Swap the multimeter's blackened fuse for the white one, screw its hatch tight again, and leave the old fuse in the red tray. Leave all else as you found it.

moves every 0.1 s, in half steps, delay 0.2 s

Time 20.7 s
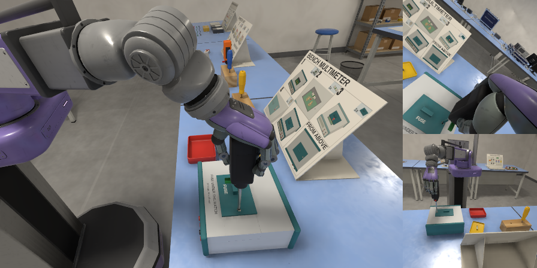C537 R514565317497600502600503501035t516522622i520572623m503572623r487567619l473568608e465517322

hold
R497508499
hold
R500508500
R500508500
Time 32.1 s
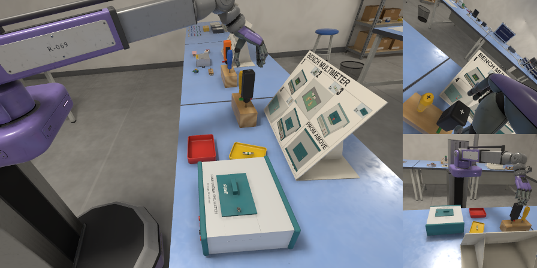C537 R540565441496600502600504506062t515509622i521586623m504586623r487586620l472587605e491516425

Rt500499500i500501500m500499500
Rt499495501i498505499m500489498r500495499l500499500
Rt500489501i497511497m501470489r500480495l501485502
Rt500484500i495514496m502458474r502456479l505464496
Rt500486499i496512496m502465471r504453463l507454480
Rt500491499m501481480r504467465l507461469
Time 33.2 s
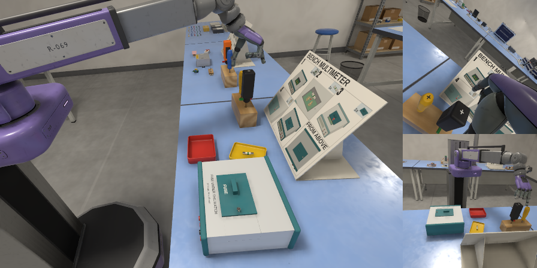C537 R540565441496600502600504506064t515490622i516603619m506537587r491532579l481533574e491516425

R482514434t500510500i500491503r500500499
R475522409t500511500i499490502
R473526394499502498500t500511500i499489502
R473528390t500512500i500490502
R470528389t500510500i500493501
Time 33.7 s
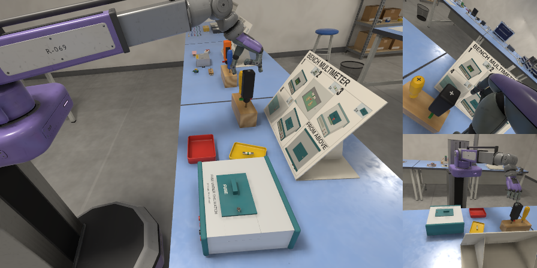C537 R536569424497600502600503506045t515504622i515591622m506537587r491531578l482532571e486520410

R470528386t500507500i500493501
R470528386t500505500i500491500
R473528390499500498500t500504500i500489500
R473528390t500505500i500490500
R471528391t500506500i500496500
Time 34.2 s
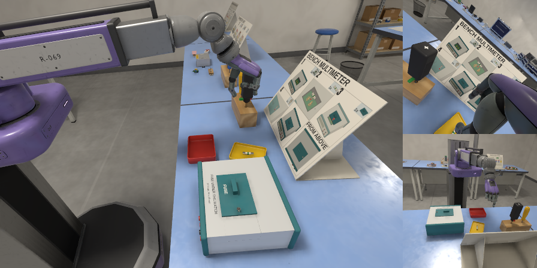C537 R529577396498600502600502505026t515516622i515577623m506536587r491531578l482532571e477527386

R470528389497502499500t500507500i500497500
R472526388t500500499i500495499r500500499
R473528390t501512497i502481497m501499497r500499496l501500497
R473528390t500501500i499500500m501500500r500500499l501500500
R472528388499500498500t500503500i500502500
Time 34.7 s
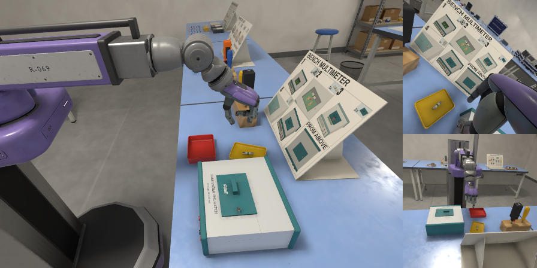C537 R522584368499600501600501505013t515523621i516566622m506536586r491531577l482532570e470533364

R470528389t501512497i501493498m500499498r500500498l501500499
R470528393t500499501i500504501m499500501r500500501l500500501
R473526398497502499500i499506501
R479522414t499492502m500501502
R484516437
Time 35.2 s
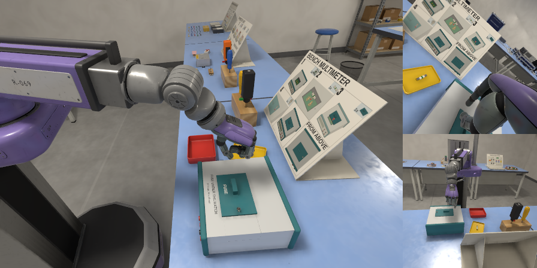C537 R514592338500600500600500504011t515526622i516569623m506536586r492531578l481532570e463539341

R490508461
R493504478
R497502488
hold
hold
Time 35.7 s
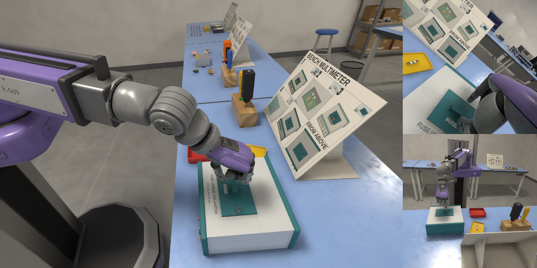C537 R513594330500600500600500504014t515524622i515571623m506536587r492531578l481532571e461541334

R498498501
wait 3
R501500502
R499500503
R499500503
hold
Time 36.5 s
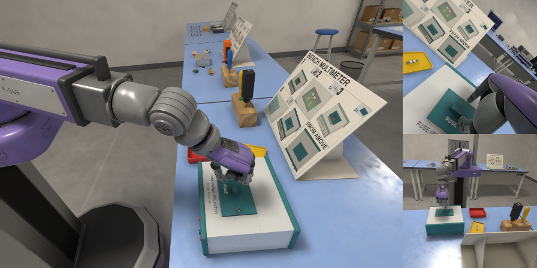C537 R513594330500600500600500504014t515524622i515571623m506536587r492531578l481532571e462542334

hold
R499512498t500503500i500495499
R499524498502500499500t500506500i501491499
R499530498i501493499
R499526498t500505500i500499500
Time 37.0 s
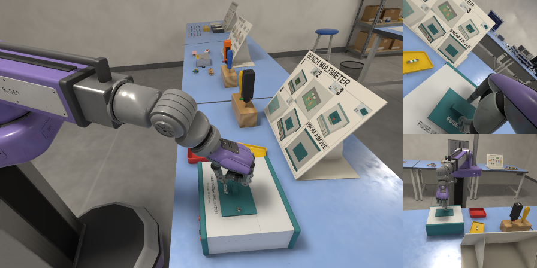C537 R513597330500600500600500504010t515527622i515567623m506537587r492531578l481532571e462544334

R500520500t500504500i500501500
R498512501t500504500
R498506501t500504500
R498504501t500505500
R500502500i500501500
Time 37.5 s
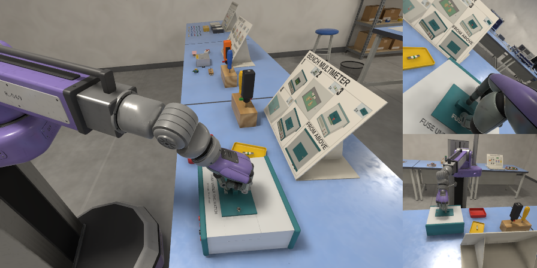C537 R513602330500600501600500504002t515533622i516565622m506537587r492531578l481532571e461548334

Rt500504500
R499498498t500504500
Rt500504500
Rt500503498i500502500r500500499
Rt500508496i500496499m500499497r500499497l501500498
Rt501514494i501489498m500498496r500499496l502499496
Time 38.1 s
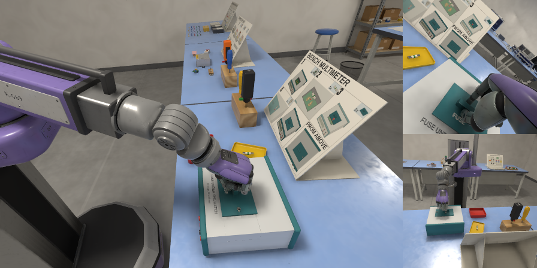C537 R512602330500600501600500504000t516538622i516566622m506537587r492531578l481532571e461548333

Rt502516493i502486497m500498496r500499496
Rm500498496r500499496l502500496
Rm500498496r500499496l502500496
Rm500498496r500499496
R500496500m500499496r500499496l501499496
R500490500m500499496r500499496l501499496
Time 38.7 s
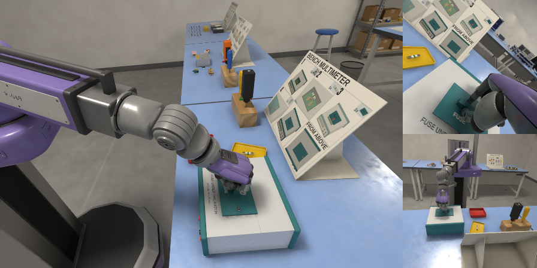C537 R512602330500600501600500504000t516540621i516562622m506535582r492530572l483531564e461548333

R500484500500498500500m500499496r500499496
R498482501500494500500i501488497m500499496r500499496l500500497
R496484500500492500500t501514494m501499496r500500496
R494484499500490500500m501499496
R494488499500492500500i502487496m500499496r500500497l500501499
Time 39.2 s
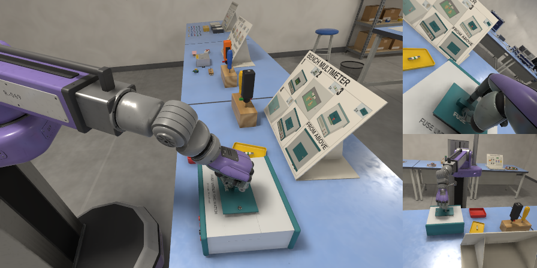C537 R512599330500600500600500507000t516541621i516563622m506533576r492528567l483530558e461545333

Ri502486496m500499496r500500497
R497498499500498500500m500499496
hold
hold
R523498499501502497500
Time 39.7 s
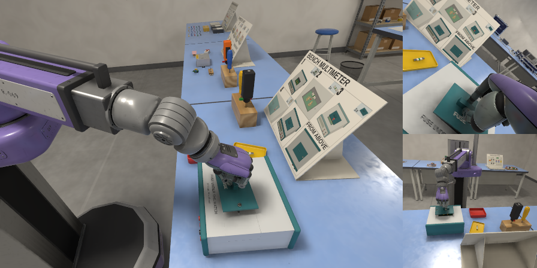C537 R512598330500600500599500511000t516541621i516563622m507532571r492528564l483531557e461544332

R549496502500506496500
R571496504500508496500
R577496506500508496500
R569500504500506496500
R550506501500504496500
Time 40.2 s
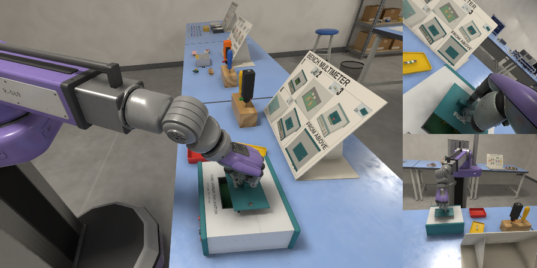C537 R522597331502600500600498508000t516541621i516563622m507532571r492528564l483531557e472545333

R527512502500504496500
R510516501
hold
hold
R500498500
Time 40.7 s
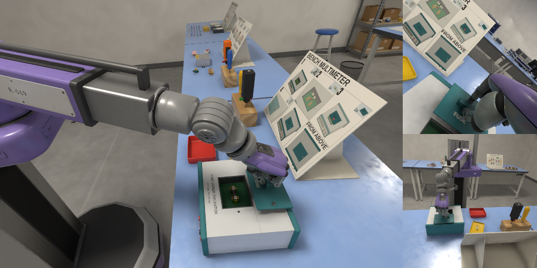C537 R532600331505600500600495504000t516541621i516563622m507532571r492528564l483531557e478548334

hold
hold
Rt500507497i501493498
R497496499t500499500i500499500r500500499
Ri500501500r500500499
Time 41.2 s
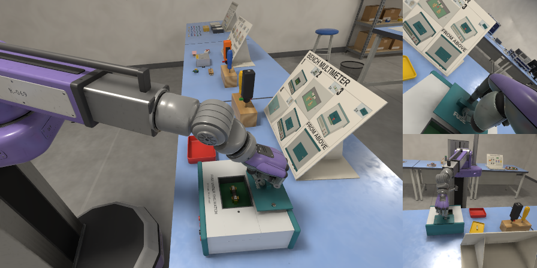C537 R532600331505600500600495504000t516541621i516563622m507532571r492528564l483531557e478548334

Rr499500500
Rt500500499i500501500r499500500
R500494500t500499500i500501500r501500500
R500482500t500495500i500505500m500500501r500500501l500500501
R494470499501500502500t500489501i500509501m500500506r500501505l500501504
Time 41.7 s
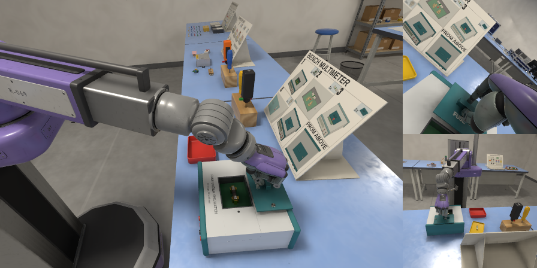C537 R532600331505600500600495504000t515539621i516565622m507532571r492528565l483531557e478547334

R471478499500500507500t500487501i500509501m499502510r499501505l500500508
R446494497500500512500r499503507l500501510
R430508497500500512500t500494500m500501504r499502507l500500505
R430514497500500512500i499500500m500501503r499502506
R442512499499500510500i499498500m500501503r500501504l500501502
